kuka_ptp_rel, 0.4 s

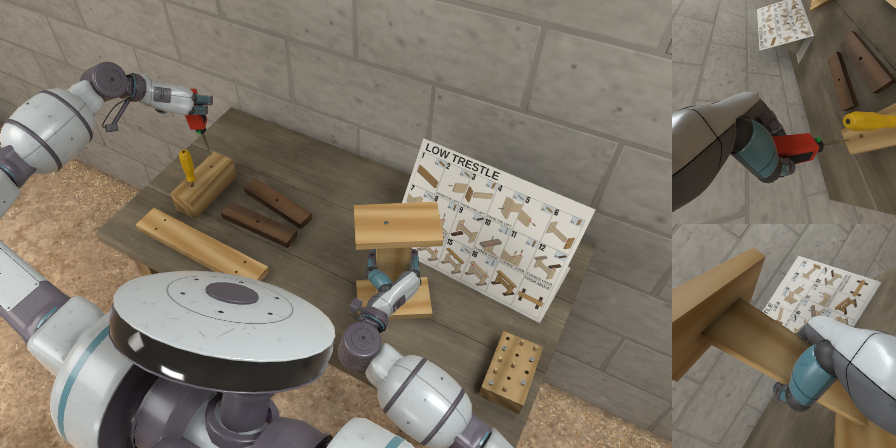R joints 64 31 -73 126 137 78 -13, 663 56 152, 75 66 -1, 66 -75 -1, 25, tips 21 29 149, 29 82 151, 7 66 151. L joints 120 89 -86 88 121 -47 -97, 738 670 279, 67 24 -71, -35 94 -1, 35, tips 20 -27 153, 26 -83 154, 5 -81 153. Torso joints 408. Base. Camera -73 -300 1222, 53 36 -77, 51 -86 -4

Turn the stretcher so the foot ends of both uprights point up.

R: GRIP(9.9)
R: SET_index({index_x 0.0, index_y -0.9, index_z -0.1})
L: PTP_REL {A1 -0.43, A2 -0.05, A3 -0.18, A4 -0.16, A5 0.66, A6 0.37, A7 -0.67}
L: GRIP(19.8)
